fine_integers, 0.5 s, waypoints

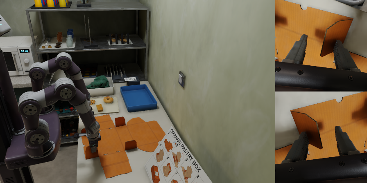R 322 -84 865, -1 38 -92, -1 92 38, 58. L 321 91 866, 0 -38 -93, -1 93 -38, 58. Base. Camera 246 -1126 1803, 29 83 -48, 95 -32 2
32152,-8421,86530,244,-30729,-6098,5795,32145,9058,86582,222,-30789,6064,5810,0,0,0

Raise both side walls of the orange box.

41117,-15186,87438,269,-31115,-3645,5776,40710,16347,87501,226,-31106,3518,5791,-7,16,0
